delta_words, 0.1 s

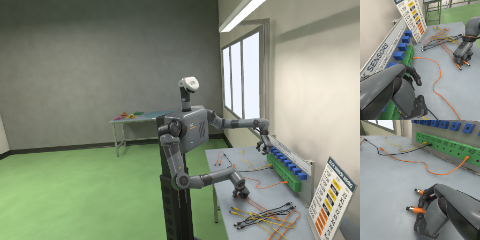R 310 850 1346, -34 89 30, 88 19 43, 2, tips 18 32 107, 25 57 107, 6 44 74, -13 40 66. L 545 647 1569, -42 90 12, -46 -32 83, 12, tips 17 -26 107, 26 -66 109, 6 -44 75, -13 -41 67. Base. Camera 849, -2 22 98, 100 9 0

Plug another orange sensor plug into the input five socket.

R up 3 near 1 tipaway 0 close 2t501511496i499490495m500500497r500500497 L right 0 open 1t500501500i500500500m500500500r500500499 B500500500
